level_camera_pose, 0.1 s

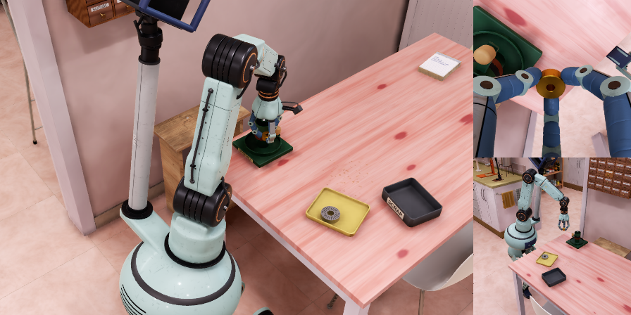R 98 1145 1369, 1 100 0, -70 1 -71, 24, tips 0 -21 147, 17 9 146, -18 9 146. Base. Camera 2056, 0 67 74, 100 0 0
R524786592501600500430501429024t500500500i500500500m500500500 B500500500

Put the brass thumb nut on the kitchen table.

R525796586500600500423500437009t501509496i494494496m507493496
